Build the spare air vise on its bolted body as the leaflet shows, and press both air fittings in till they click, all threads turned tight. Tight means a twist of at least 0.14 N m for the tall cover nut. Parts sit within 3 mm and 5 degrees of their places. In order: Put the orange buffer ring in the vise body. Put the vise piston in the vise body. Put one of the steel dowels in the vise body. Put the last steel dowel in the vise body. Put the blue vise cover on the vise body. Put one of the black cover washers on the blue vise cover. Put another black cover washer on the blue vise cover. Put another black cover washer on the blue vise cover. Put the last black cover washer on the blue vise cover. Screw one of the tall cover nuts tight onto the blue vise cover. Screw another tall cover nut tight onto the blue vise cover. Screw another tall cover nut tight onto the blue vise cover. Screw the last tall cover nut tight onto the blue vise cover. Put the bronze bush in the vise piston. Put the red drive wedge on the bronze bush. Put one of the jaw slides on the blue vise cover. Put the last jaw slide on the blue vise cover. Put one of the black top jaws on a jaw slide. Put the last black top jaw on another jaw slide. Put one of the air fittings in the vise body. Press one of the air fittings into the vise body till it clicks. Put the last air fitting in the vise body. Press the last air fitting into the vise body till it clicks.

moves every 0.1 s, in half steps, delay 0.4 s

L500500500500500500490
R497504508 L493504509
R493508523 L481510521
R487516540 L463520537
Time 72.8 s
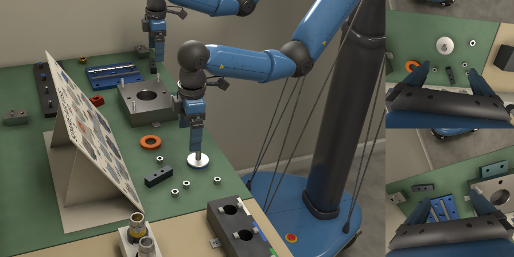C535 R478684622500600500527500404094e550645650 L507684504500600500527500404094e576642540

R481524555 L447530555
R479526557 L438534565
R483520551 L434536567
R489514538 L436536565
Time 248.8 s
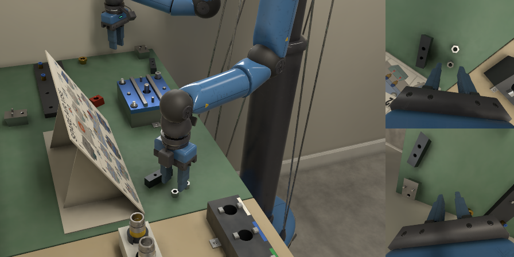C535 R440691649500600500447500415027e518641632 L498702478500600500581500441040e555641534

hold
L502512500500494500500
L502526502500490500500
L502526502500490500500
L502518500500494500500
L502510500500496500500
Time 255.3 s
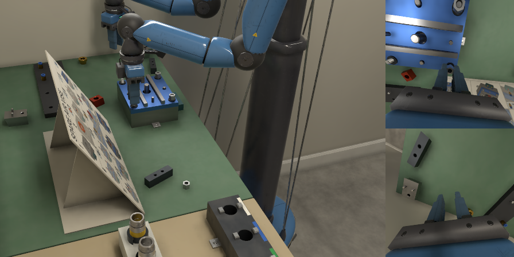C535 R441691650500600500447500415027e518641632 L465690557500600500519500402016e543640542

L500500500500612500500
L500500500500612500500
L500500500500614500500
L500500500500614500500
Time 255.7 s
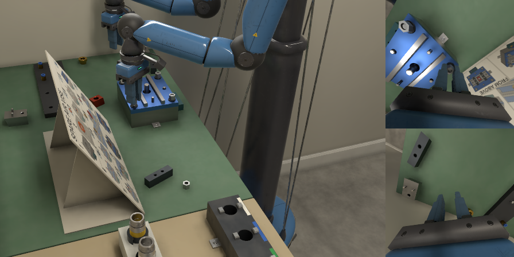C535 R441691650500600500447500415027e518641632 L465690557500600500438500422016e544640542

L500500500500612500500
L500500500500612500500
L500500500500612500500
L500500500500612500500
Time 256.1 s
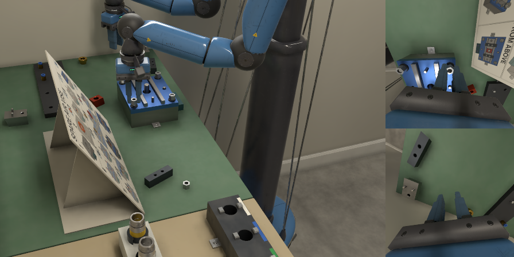C535 R441691650500600500447500415027e518641632 L465690557500600500400500497016e543640542

L500500500500604500500
L498500500500564500500
L498500500500522500500
hold
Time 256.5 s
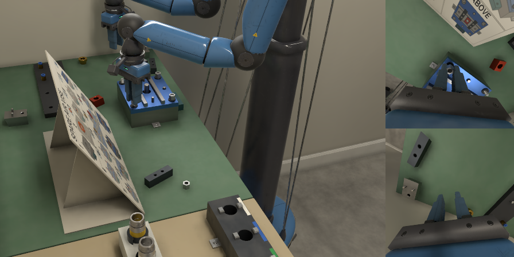C535 R441691650500600500447500415027e518641632 L465690557500600500433500574016e544640542

hold
L498500500500500500511
hold
hold
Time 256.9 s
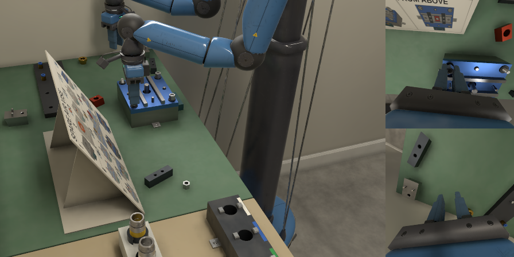C535 R441691650500600500447500415027e518641632 L465690557500600500477500597016e543640542

hold
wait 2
L502500500500492500500
L502500500500452500500
L502500500500408500500
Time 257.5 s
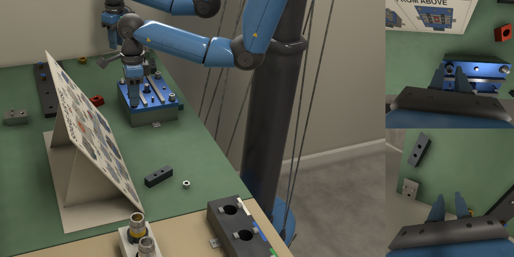C535 R441691650500600500447500415027e518641632 L465690557500600500477500597027e543639542

L500500500500390500500
L500498500500386500500
L500498500500386500500
L500500500500386500500
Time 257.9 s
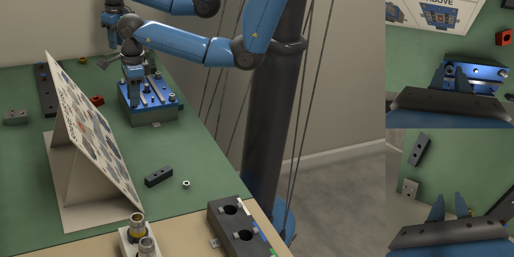C535 R440691650500600500447500415027e518641632 L465690557500600500462500592027e543639542

L500500500500386500500
L500500500500388500500
L500500500500388500500
L500500500500386500500
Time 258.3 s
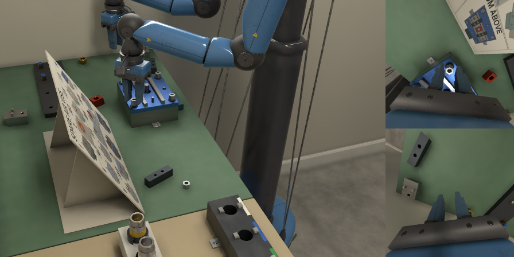C535 R440691650500600500447500415027e518641632 L465690557500600500405500531027e543640542

L500500500500386500500
L500498500500386500500
L502498500500386500500
L500500500500386500500
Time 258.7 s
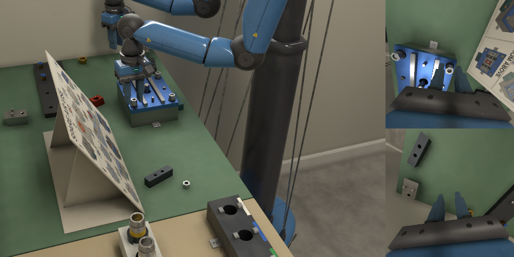C535 R441691650500600500447500415027e518641632 L465690557500600500415500448027e543640542

L500500500500388500500
L500500500500388500500
L500500500502386500500
L500500500502386500500
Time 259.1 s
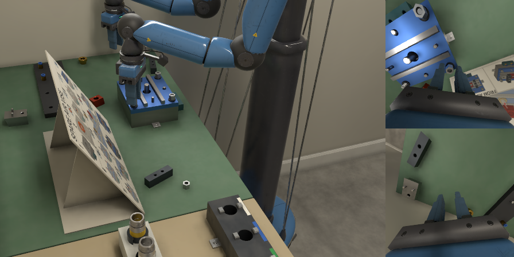C535 R440691650500600500447500415027e518641632 L465690557500600500486500401027e544640542

L500498500500386500500
L500498500500388500500
L500500500500388500500
L502500500500386500500
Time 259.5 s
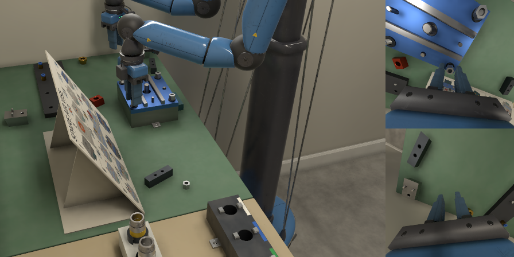C535 R441691650500600500447500415027e518641632 L465690557500600500567500425027e543640542

L500500500500386500500
L500500500500394500480
L500500500500436500500
L500500500500478500500
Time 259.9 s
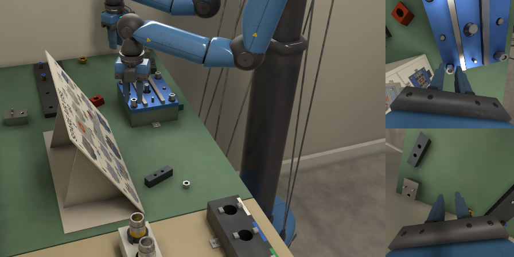C535 R441691650500600500447500415027e518641632 L465690557500600500600500503027e543639542

hold
L500498500
hold
L500498500500508500500
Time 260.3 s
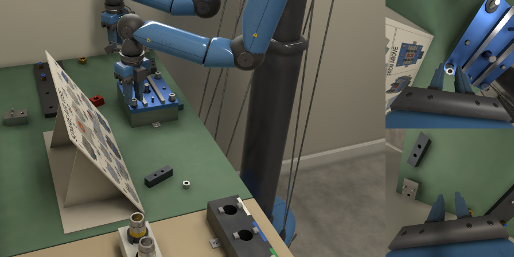C535 R441691650500600500447500415027e518641632 L465690557500600500574500568027e543640542

L500498500500550500500
L500498500500592500500
L500498500500610502500
L500498500500612502500
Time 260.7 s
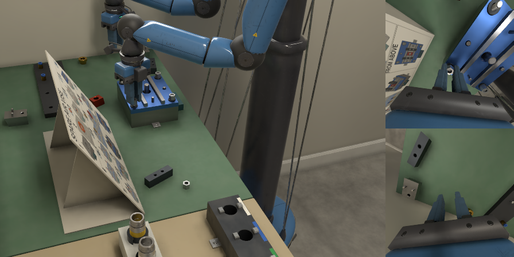C535 R441691650500600500447500415027e518641632 L465690557500600500572500569016e543640542

L500498500500614500500
L500498500500614500500
L498498500500614500500
L498498500500614500500
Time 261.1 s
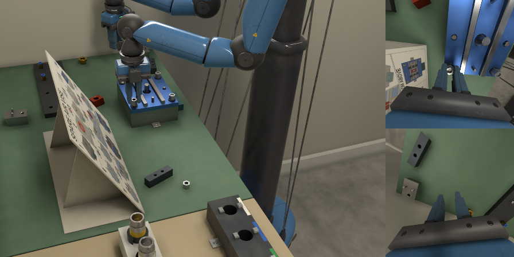C535 R441691650500600500447500415027e518641632 L465690557500600500598500518016e544640542

L498498500500614502500
L498498500500612502500
L498498500500612500500
L498498500500614500500
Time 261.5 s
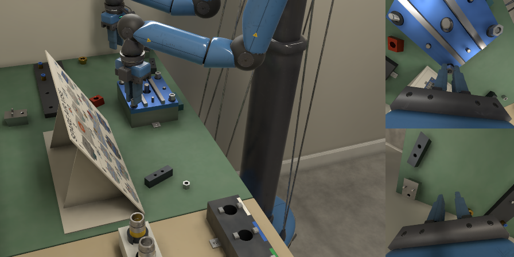C535 R441691650500600500447500415027e518641632 L465691557500600500577500436016e543640542

L498498500500614502500
L498498500500614502500
L498498500500614500500
L498498500500614500500
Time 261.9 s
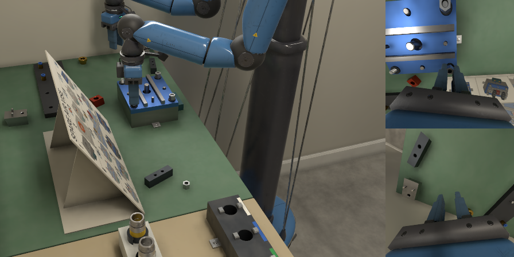C535 R441691650500600500447500415027e518641632 L465691557500600500501500400016e543640542

L498498500500612502500
L498498500500614502500
L498498500500614502500
L498498500500612500500
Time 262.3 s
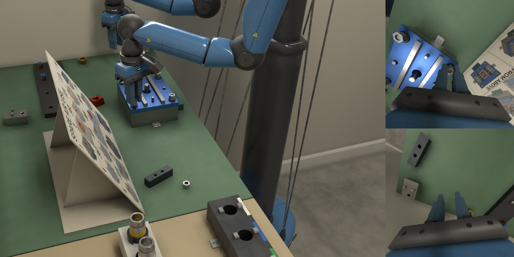C535 R441691650500600500447500415027e518641632 L465691557500600500423500436016e543639542

L498498500500614500500
L500498500500614502500
L500498500500612502500
L500498500500606500500
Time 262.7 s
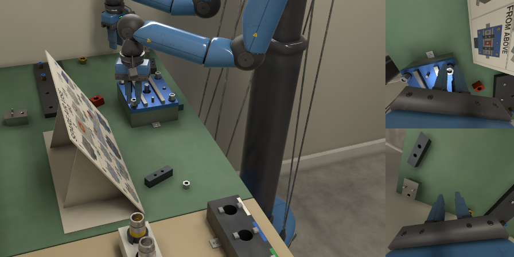C535 R441691650500600500447500415027e518641632 L465691557500600500401500517016e543640542

L500498500500566500500
L500498500500522500500
hold
hold
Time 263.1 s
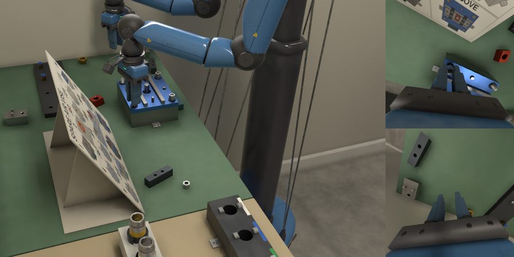C535 R440691650500600500447500415027e518641632 L465691557500600500449500586016e544640542

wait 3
L500496500
hold
hold
L500496500500500500511
hold
hold
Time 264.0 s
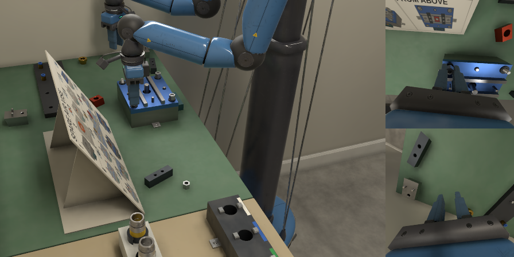C535 R440691650500600500447500415027e518641632 L465691557500600500477500597016e544640542

hold
hold
hold
L500500500500474500500
L500500500500428500500
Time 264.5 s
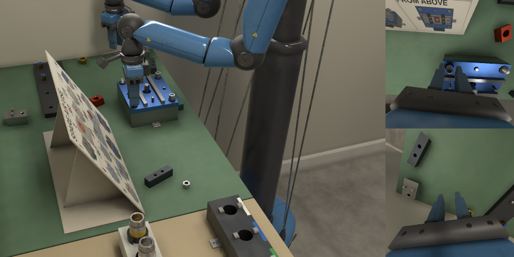C535 R441691650500600500447500415027e518641632 L465690557500600500477500597027e543639542

L500500500500398500500
L502500500500388500500
L502500500500386500500
L500500500500386500500
L500500500500386500500
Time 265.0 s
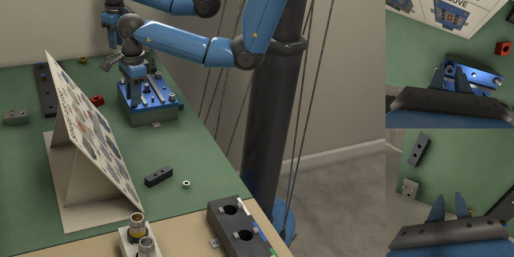C535 R440691650500600500447500415027e518641632 L465690557500600500444500583027e543640542

L500500500500386500500
L500500500500386500500
L500498500500386500500
L500498500500388500500
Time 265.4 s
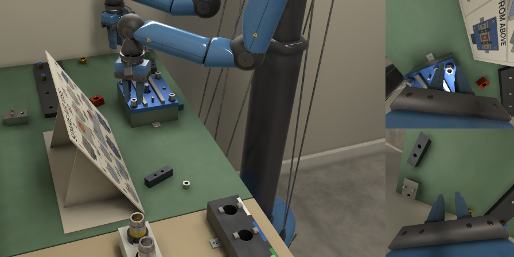C535 R441691650500600500447500415027e518641632 L465690557500600500400500510027e543640542

L500500500500388500500
L500500500500386500500
L500500500500386500500
L500500500500386500500
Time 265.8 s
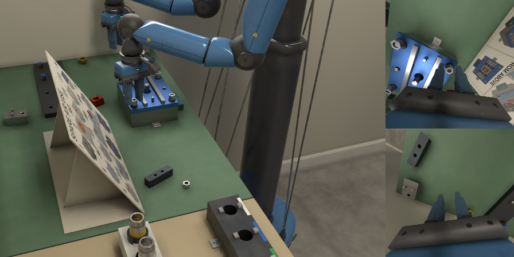C535 R441691650500600500447500415027e518641632 L465690557500600500429500430027e543640542

L500500500500386500500
L500498500500388500500
L502498500500388500500
L502500500500386502500
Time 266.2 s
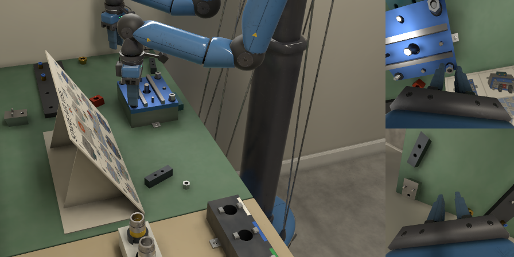C535 R441691650500600500447500415027e518641632 L465690557500600500508500400027e543639542

L500500500500386502500
L500500500500386500500
L500500500502386500500
L500500500500386500500
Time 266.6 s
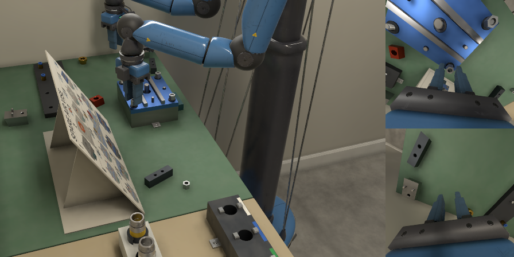C535 R440691650500600500447500415027e518641632 L465690557500600500581500441027e543639542

L500498500500388500500
L500498500500414500480
L500500500500458500500
hold
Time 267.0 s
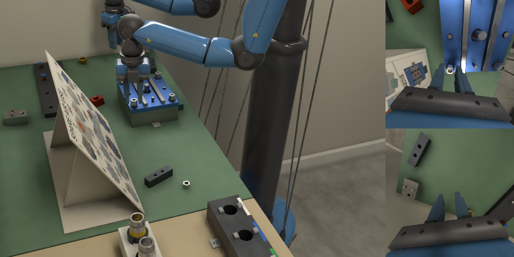C535 R441691650500600500447500415027e518641632 L465691557500600500597500525027e543640542

hold
hold
hold
hold
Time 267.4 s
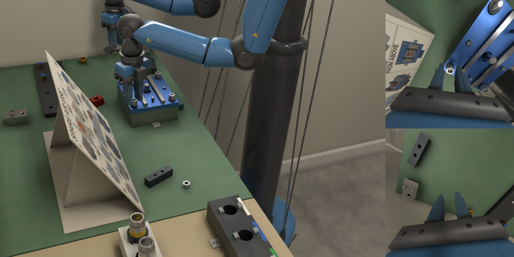C535 R441691650500600500447500415027e518641632 L465690557500600500572500569027e543640542

hold
L500500500500526500500
L500500500500572500500
L500500498500604502500
L500500498500612502500
